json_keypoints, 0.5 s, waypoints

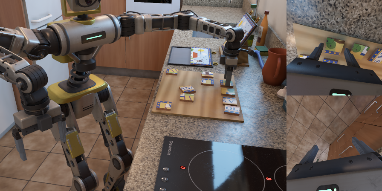R 410 -397 72, 0 0 -100, 0 100 0, 110. L 480 457 37, 0 0 -100, 59 -81 0, 67. Base. Camera 1072 -652 584, -63 62 -47, 69 72 1
{"right": {"points": [410.2, -396.5, 191.9, 410.2, -461.5, 71.9, 410.2, -331.5, 71.9]}, "left": {"points": [480.3, 456.7, 156.5, 505.9, 421.7, 36.5, 454.9, 492.2, 36.6]}, "base": [0.0, 0.0, 0.000]}

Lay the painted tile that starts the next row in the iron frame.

{"right": {"points": [410.1, -396.5, 192.0, 410.2, -461.5, 72.0, 410.2, -331.5, 72.0]}, "left": {"points": [480.2, 458.2, 148.1, 505.9, 422.0, 28.4, 455.3, 492.9, 27.8]}}
